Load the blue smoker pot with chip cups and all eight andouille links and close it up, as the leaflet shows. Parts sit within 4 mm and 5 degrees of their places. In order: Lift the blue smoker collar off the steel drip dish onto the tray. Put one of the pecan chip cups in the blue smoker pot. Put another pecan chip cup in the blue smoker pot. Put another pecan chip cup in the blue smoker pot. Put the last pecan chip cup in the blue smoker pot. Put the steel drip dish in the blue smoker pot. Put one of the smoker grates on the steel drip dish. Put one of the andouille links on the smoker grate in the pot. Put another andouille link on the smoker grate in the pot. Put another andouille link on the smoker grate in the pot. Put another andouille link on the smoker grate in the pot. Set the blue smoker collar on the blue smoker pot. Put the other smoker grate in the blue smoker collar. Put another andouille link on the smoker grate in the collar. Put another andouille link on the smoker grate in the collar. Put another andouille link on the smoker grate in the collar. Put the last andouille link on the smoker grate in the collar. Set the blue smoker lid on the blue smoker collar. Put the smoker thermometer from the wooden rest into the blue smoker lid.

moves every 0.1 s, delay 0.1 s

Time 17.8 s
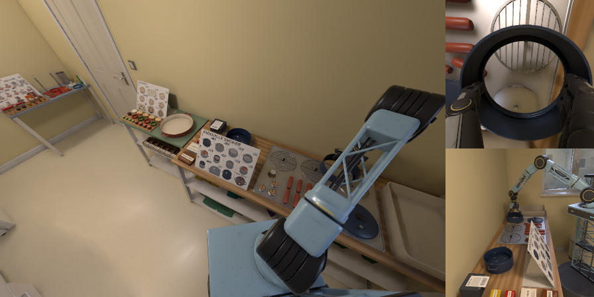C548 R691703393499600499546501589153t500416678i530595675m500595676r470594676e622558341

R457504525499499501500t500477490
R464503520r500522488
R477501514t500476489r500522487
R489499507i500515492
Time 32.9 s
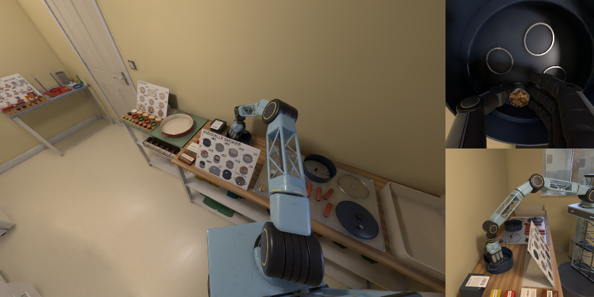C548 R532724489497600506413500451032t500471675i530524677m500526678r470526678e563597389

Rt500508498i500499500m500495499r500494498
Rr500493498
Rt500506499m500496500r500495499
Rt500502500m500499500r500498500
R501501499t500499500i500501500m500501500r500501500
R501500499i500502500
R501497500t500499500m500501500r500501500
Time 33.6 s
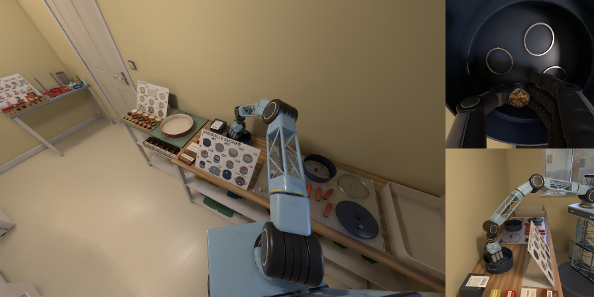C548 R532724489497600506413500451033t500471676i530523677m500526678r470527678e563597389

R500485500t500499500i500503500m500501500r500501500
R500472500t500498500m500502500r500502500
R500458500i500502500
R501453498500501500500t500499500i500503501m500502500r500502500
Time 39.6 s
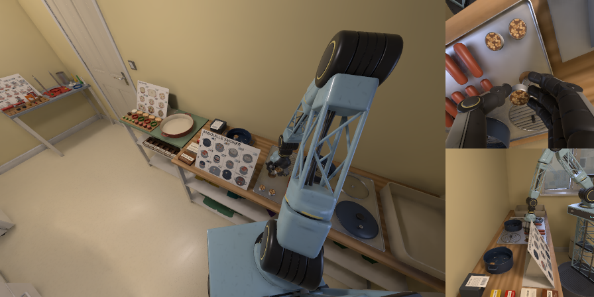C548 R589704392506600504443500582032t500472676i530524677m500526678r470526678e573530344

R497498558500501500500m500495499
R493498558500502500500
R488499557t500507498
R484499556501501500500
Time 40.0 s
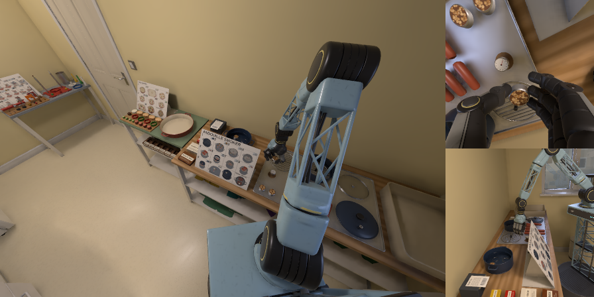C548 R589703416506600503445501584032t500472676i530525677m500526678r470526678e573537352

R479499555501501500500
R475498553501502500500r500494499
R471498551
R469498549501502499500
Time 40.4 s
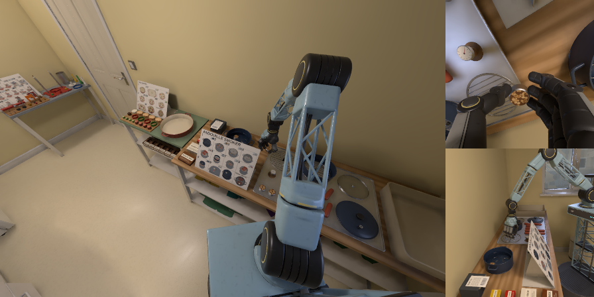C548 R581702438505600502447501585032t500472676i530525677m500526678r470526678e568546362

R466498547
R463498546501501500500
R462498544501501500500
R461499542501502500500
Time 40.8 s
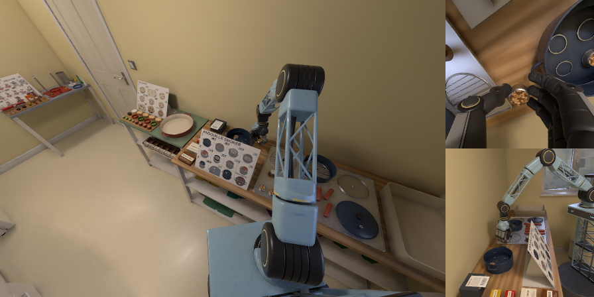C548 R567701458506600503449501586032t500472676i530525677m500526678r470526679e560555371

R459499540
R459499538501501500500
R465498533501501500500
R473499525
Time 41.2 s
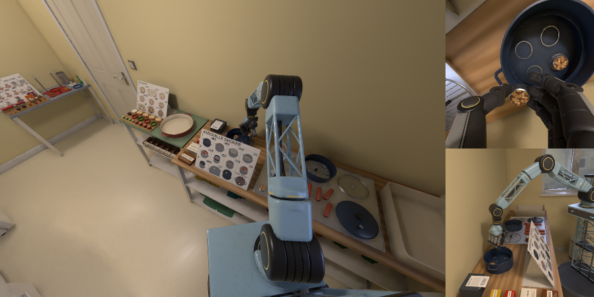C548 R551701474506600503451501587032t500472676i530525677m500526678r470526679e550565378

R485499514
hold
hold
R500500499
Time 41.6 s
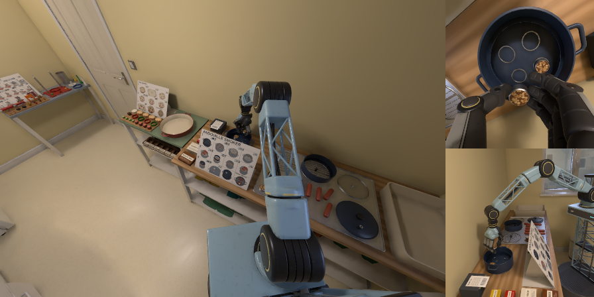C548 R543701481506600503451501587032t500472676i530525677m500526678r470526679e546571381

hold
R500507500
R501520499
R502534499
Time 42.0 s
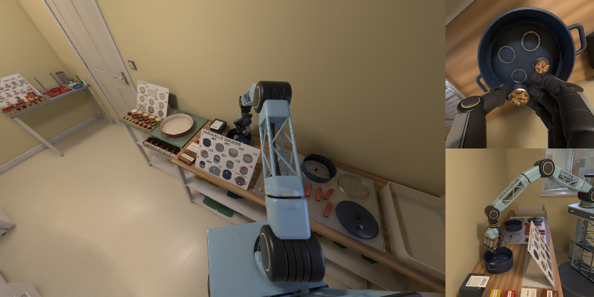C548 R543701481506600503451500587032t500472676i530525677m500526678r470526679e546571381

R501542499
R500541499
R500534499
R500523500t500508498i500499500r500493498
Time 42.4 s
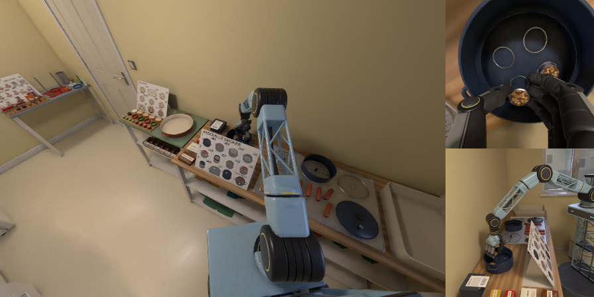C548 R544717481506600503451501587032t500472676i530525677m500526678r470526679e546580385

R500515500t500507499
R500509500t500506499r500494498
Ri500501500
Rt500508498r500493498
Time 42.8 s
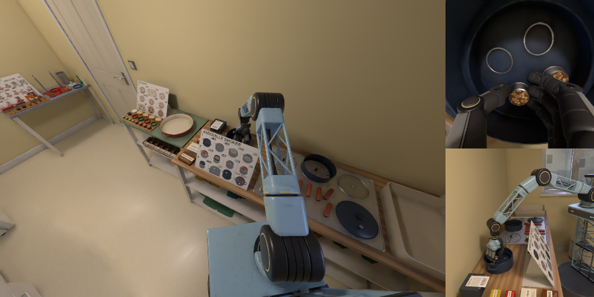C548 R544724481506600503451500587032t500471676i530523677m500526678r470526679e546585387

Rt500509497m500494498
Rt500510497i500502501
Rt500507498m500495499r500494499
Rt500502500i500501500m500498500r500498500
R499502499t500499500m500500501r500501500
R499501499t500499500m500501500
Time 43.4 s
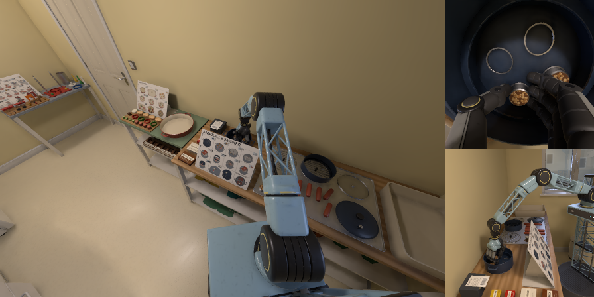C548 R544724481506600504451499587032t500471676i530522677m500527678r470526679e546584387

R499498499t500499500i500502500m500501500r500501500
R499487500t500499500i500503500m500501500
R500473500t500497500i500504500m500503500r500502500
R500457500t500497500r500503499
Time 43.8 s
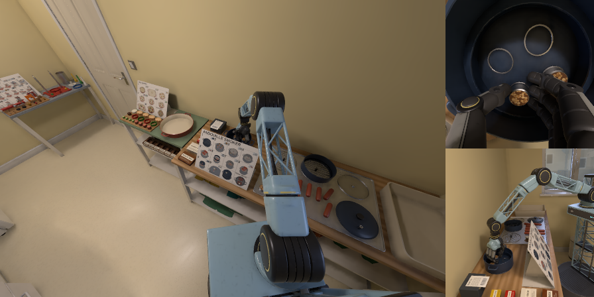C548 R543721480506600503451500587035t500470676i530524676m500528678r470528679e545583386

R501451498500501500500
R504456493500503500500t500499500i500502501
R510467485499507500500i500503501
R520479472499512500500i500503501
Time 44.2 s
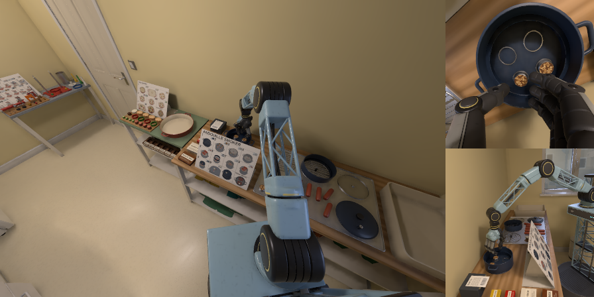C548 R544703479506600504453499589040t500467676i530527677m500530678r470531678e546571381

R528488462499516500500t500501500i500502501r500499500
R534497454499519500500
R537502453500520500500
R538506454500520500500
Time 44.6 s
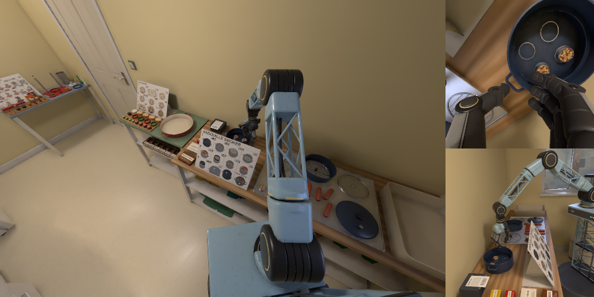C548 R554699466507600502471500596040t500468676i530530678m500530678r470530678e548558374

R538506454499519500500
R537507453499520500500
R537507453499520500500
R535507452499520500500
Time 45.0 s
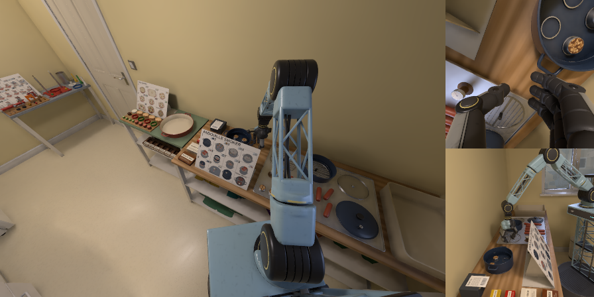C548 R571702444507600501503499600040t500468676i530530678m500530678r470530678e553549367

R533507451499520500500
R530507449499520499500
R526507448499520499500
R521507446499520500500
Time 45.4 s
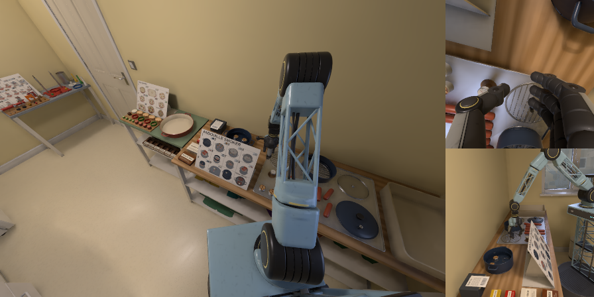C548 R584705424507600498531500595040t500468676i530530678m500530678r470530678e557543362

R516507445500521500500
R510507442500521500500
R502506441499520500500
R494507441499519500500
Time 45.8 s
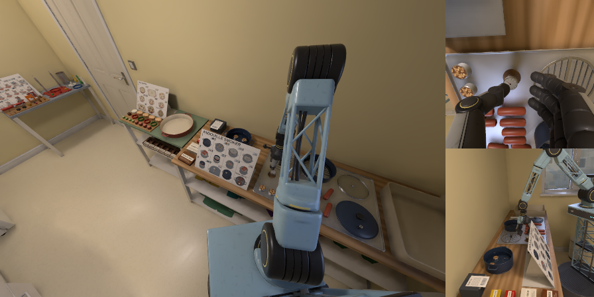C548 R590708401505600497557499582040t500468676i530530678m500530678r470530678e560538356

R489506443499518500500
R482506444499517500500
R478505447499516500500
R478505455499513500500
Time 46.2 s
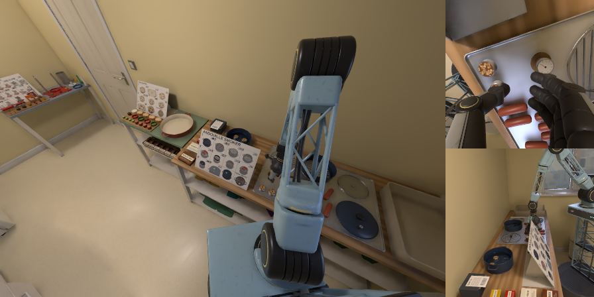C548 R585711378504600495576500565040t500468676i530530678m500530678r470530678e559533351

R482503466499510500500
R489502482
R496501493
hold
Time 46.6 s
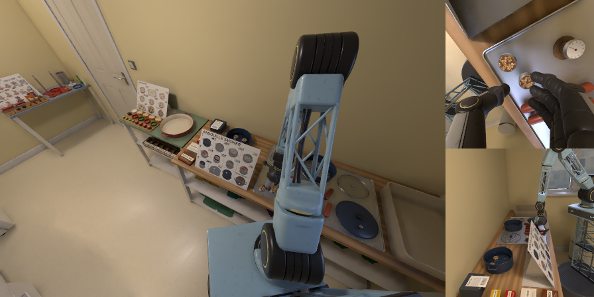C548 R579712366504600495583500555040t500468676i530530678m500530678r470530678e558531349

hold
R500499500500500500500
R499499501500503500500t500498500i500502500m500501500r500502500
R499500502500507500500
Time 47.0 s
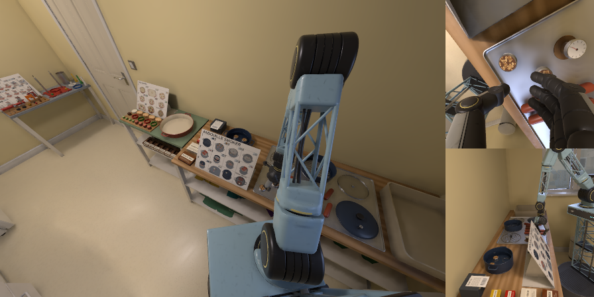C548 R579712366504600494583500555040t500468676i530530678m500530678r470530678e558531349

R498500502500512500500
R497500503500516500500
R496499503500518500500
R496500503500519500500
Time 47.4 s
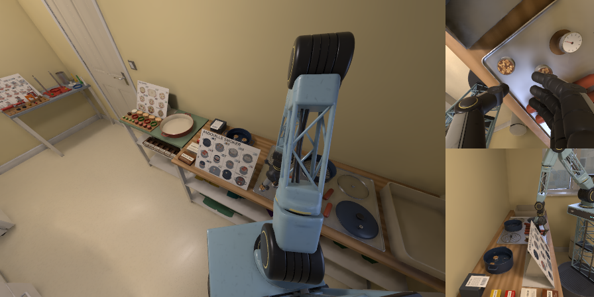C548 R578712367503600494592500539042t500466676i530532678m500531678r470532678e556531349

R496500502500519500500
R496500503500519500500
R496499503500519500500
R496500503500519500500
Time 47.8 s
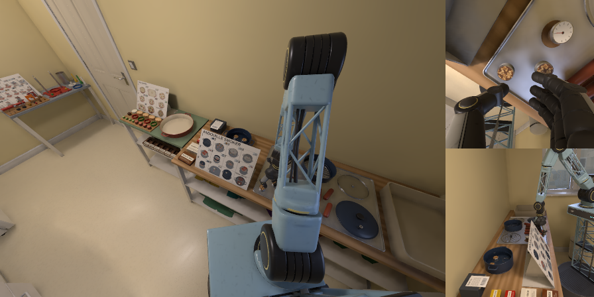C548 R576712368501600493599500513042t500466676i530532678m500531678r470532678e553532350

R496500503500519500500
R496500503500519500500
R496499503500519499500
R497499503500519499500
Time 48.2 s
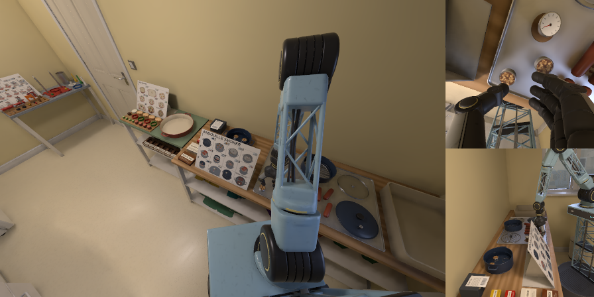C548 R575712369499600493599500486042t500466676i530532678m500531678r470532678e551532351

R496500503500519500500
R496500503500519500500
R496500503500519500500
R496500503500519500500
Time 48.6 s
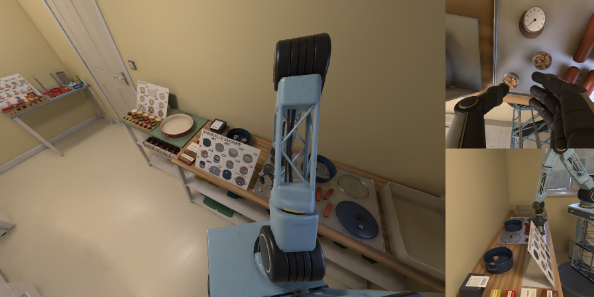C548 R573712370497600494591500460042t500466676i530532678m500531678r470532678e547533352

R497500502500519500500
R497499502500519500500
R495499503500518500500
R495500503500518500500
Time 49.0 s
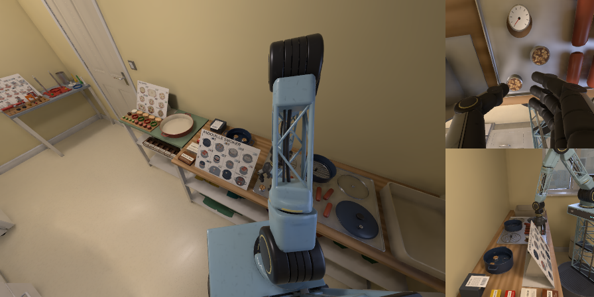C548 R571711371496600495577500436042t500466676i530532678m500531678r470532678e544533352

R497500503500517500500
R498500502500514500500
R498499501500509500500
R499500500
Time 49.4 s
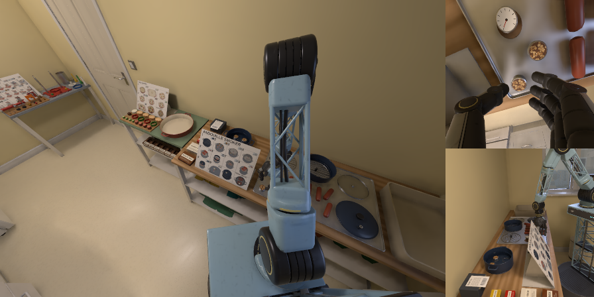C548 R570711373494600496562500421042t500466676i530532678m500531678r470532678e541534353

R500500500500501500500
hold
hold
R499511499
R499522499
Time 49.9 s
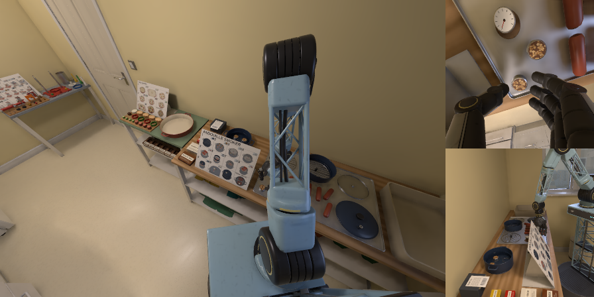C548 R570711373494600496560500420042t500466676i530532678m500531678r470532678e541534353

R499529499
R499526499
R499520499
R500514500
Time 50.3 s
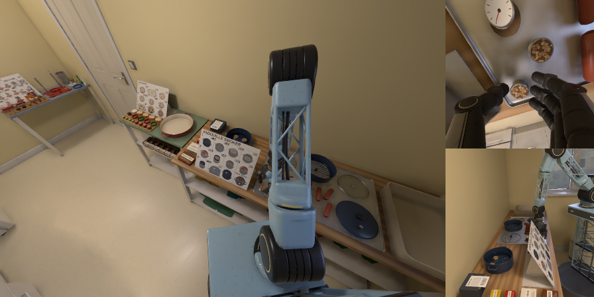C548 R569721372494600495560500420042t500466676i530532678m500531678r470532678e547541360

hold
R500502500
hold
hold
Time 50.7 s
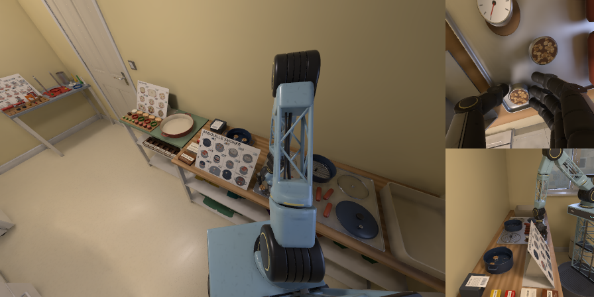C548 R570725372495600496560500420042t500466676i530531677m500531678r470532678e551543362

R500502501t500504500i500498501m500496500r500497501
R501503501t500506500i500496501m500494500r500495501
Rr500495500
Rt500501500m500499500r500494500
Ri500496500
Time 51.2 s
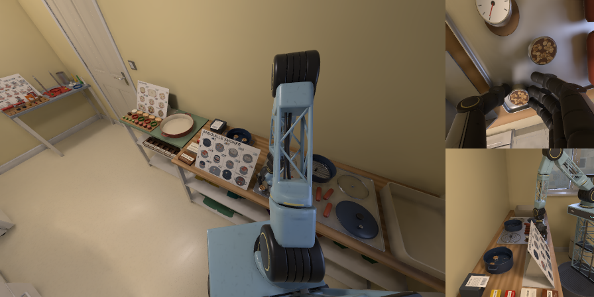C548 R570725372495600496560499420035t500470676i530530678m500527679r470528679e551543362

Rr500499499
hold
R500501502
R500492502i500496501
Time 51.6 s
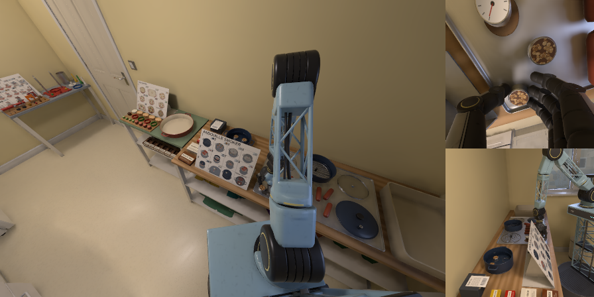C548 R570725372496600496560499420035t500469676i530529677m500528679r470526678e551543362

R500480501
R501468501t500504499i500501500m500497499
R503463504t500507498i500500499m500495499r500497499
R510466515t500511497i500498499m500494498r500495499
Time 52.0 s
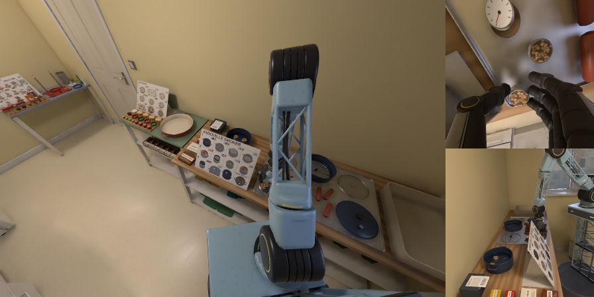C548 R570718372494600496560500420035t500469676i530526678m500527678r470527678e546538358

R517473527500501500500
R523480539m500493498r500494498
R525485547i500498499r500493498
R522490552499501500500
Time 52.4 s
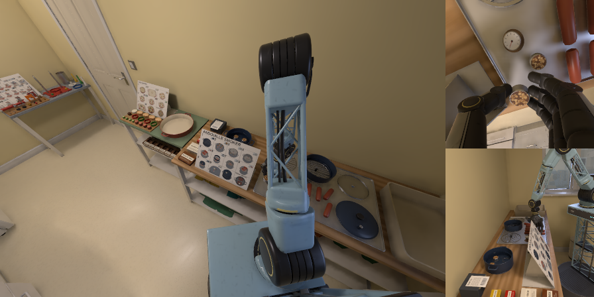C548 R576706382494600496559501419031t500473676i530524677m500527678r470527678e538534353

R518494554500502500500
R509496557500502499500
R501496557501502499500
R490496556
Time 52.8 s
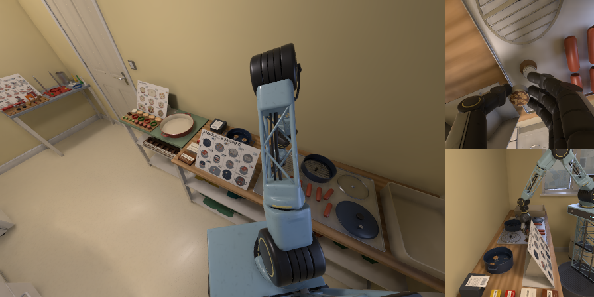C548 R583703404494600496557500418031t500472676i530523676m500527678r470527678e535542360

R482496553501502500500
R473496550501502500500
R466497546501502500500
R461497542
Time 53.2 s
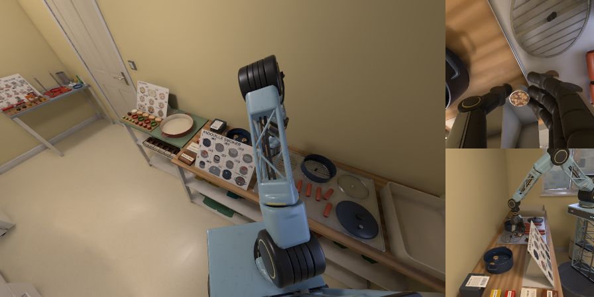C548 R576701426494600496555500417031t500472676i530523676m500527678r470527678e528550366

R459497539501502500500
R456498537
R454499536500502500500
R454500536
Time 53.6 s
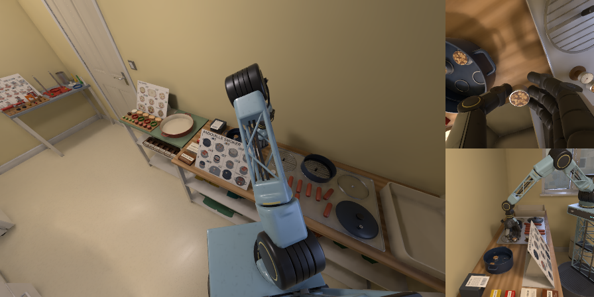C548 R560700442495600496553500416031t500472676i530523676m500527678r470527678e519557369

R454501536501502501500
R456501536501502501500
R457501537
R460501540501502500500
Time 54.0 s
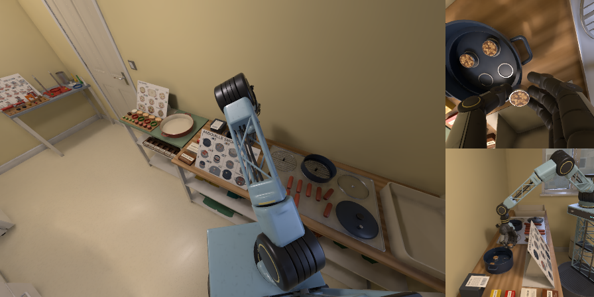C548 R541700457494600496551500414031t500472676i530523676m500527678r470527678e510565371

R463502540
R471501537
R481501531500501501500
R491500518
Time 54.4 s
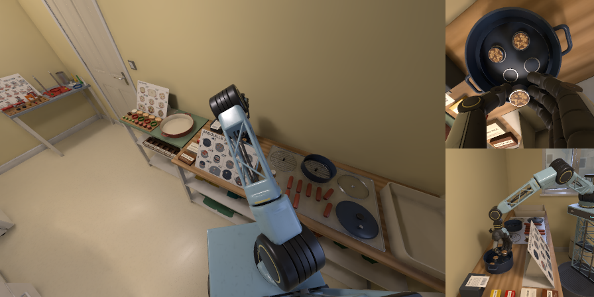C548 R527700471495600496550499413031t500472676i530523676m500527678r470527678e506577376

hold
R500499500
hold
R501500500501500500500
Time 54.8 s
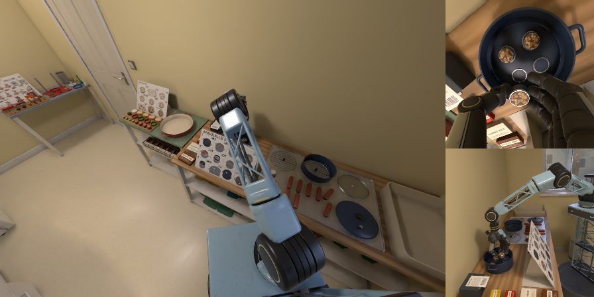C548 R523700477494600496549499413031t500472676i530523676m500527678r470527678e507581378

hold
hold
hold
R500514501e496511503
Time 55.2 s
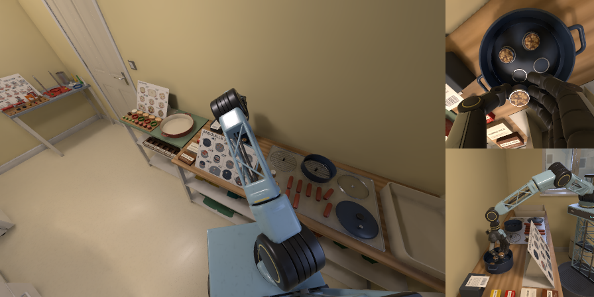C548 R523700477494600497549500413031t500472676i530523676m500527678r470527678e507580378

R499529500
R498542500
R500543500
R501537499
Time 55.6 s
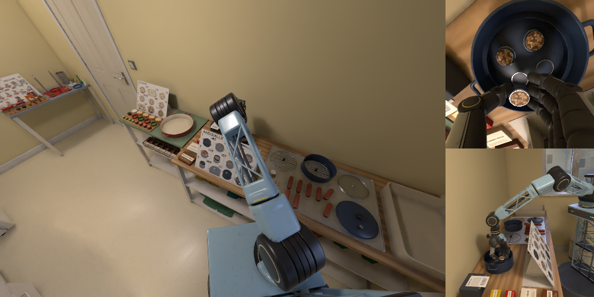C548 R523710477494600497549500413031t500472676i530523676m500527678r470527678e506587380

R500529500
R500519500
R500512500
R501506500
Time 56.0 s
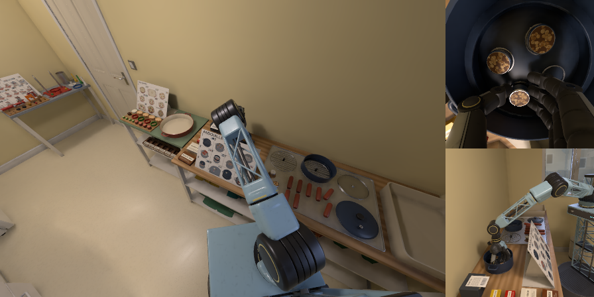C548 R523722477494600497549500413031t500472676i530523676m500527678r470527678e506594383

R500505500
hold
hold
hold
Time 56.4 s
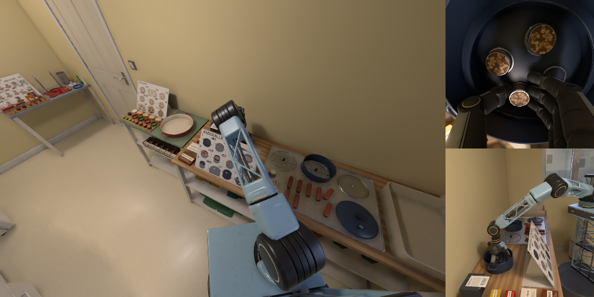C548 R523723478494600497549500413031t500472676i530523676m500526677r470526678e506595383

R500499499
R500495499
R500495500
R500496500
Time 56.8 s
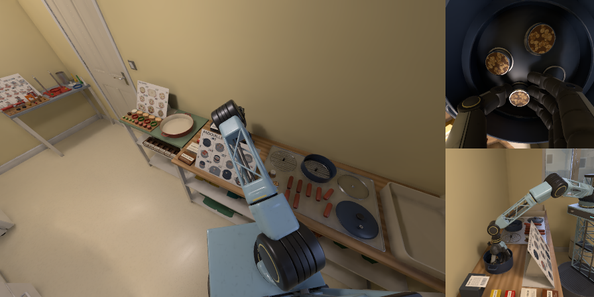C548 R523723477494600496549500413031t500472676i530523676m500526678r470527678e506594383

hold
hold
R501501500
R502503501
